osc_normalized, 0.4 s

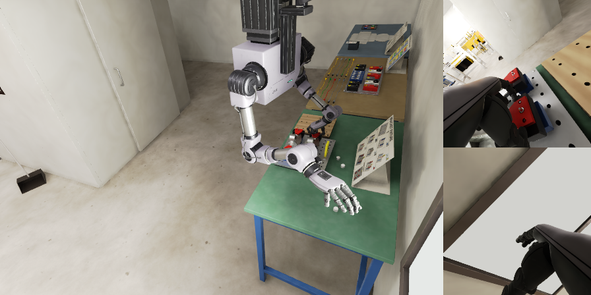R 535 -313 405, 51 -19 -84, 85 -7 53, 96, tips 15 -12 123, 26 105 124, 5 106 125, -16 106 122, -40 102 103. L 49 449 73, 2 -3 -100, 92 40 1, 32, tips 15 -15 112, 24 -78 112, 5 -45 62, -12 -43 55, -28 -40 51. Base. Camera 728 -955 1152, -62 51 -60, 70 70 -13

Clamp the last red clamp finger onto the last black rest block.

[0.000, 0.000, 0.000, 0.000, 0.000, 0.000, -1.00, 0.000, 0.000, 0.000, 0.000, 0.000, 0.000, 0.000, 0.000, 0.000, 0.000, 0.000, 0.000, 0.000, 0.000, 0.000, -0.002, 0.002, 0.136, 0.000, 0.000, 0.000, 0.26, -0.001, 0.019, 0.026, 0.000, -0.018, 0.032, 0.000, 0.000, 0.000, 0.000, 0.000, 0.000, 0.000, 0.000, 0.000, 0.000, 0.000, 0.000]
